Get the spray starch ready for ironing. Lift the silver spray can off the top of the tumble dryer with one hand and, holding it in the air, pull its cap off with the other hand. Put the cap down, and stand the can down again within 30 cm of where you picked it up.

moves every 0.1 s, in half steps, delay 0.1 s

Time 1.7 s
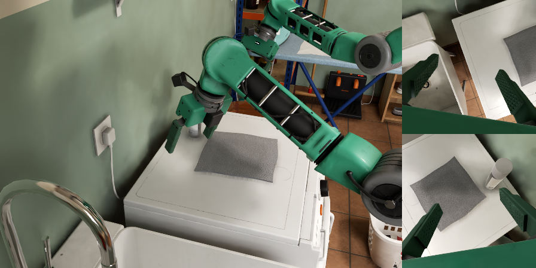C532 R532631547450576459423484562104e616585494 L496624453470592527576505565104e582598378

R471548508478514517500 L512492622512496508500
R471546508479514518500 L511490621513496509500
R473546509479514518500 L512492619512496508500
R474546507479514518484 L510492618512496508472
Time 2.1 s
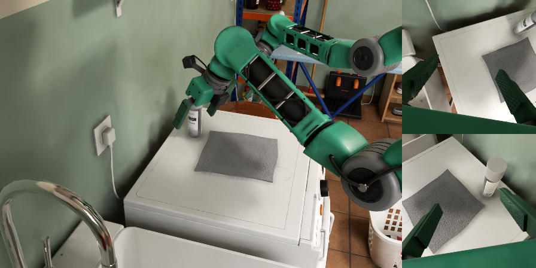C532 R527640548439565454431485570104e615587497 L498623474465588533573504568104e578598384

R472546511477514518500 L511490621511496509500
R472546511477514518500 L512490619511496509500
R473546509478514517500 L511490621512496508500
R473544509479514518500 L510492618512496508500
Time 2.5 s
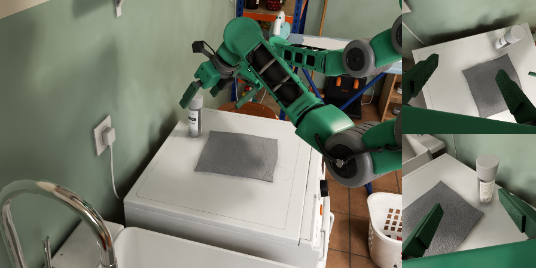C532 R521649550428548451439489579096e612590502 L500621499459583537571503570103e574596396

R473546509479512518500 L510492618512496508500
R474546512478512517500 L512492619511496509500
R475540513480512516500 L509490615511496509500
R481536511482512513500 L508490610512498508500
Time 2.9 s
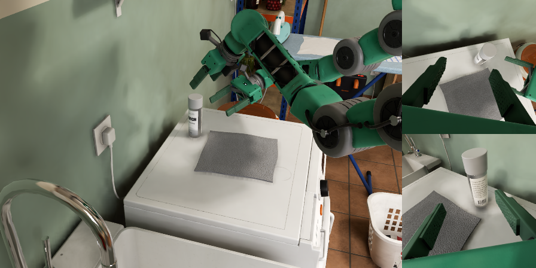C532 R515659553418530451448496585088e607592512 L503619526453577543568501573076e570588414

R486530507486510510500 L507492590510498506500
R490520505490508508500 L504496564507498504500
R493512503 L501498536
R497506501497502501500 L499500513
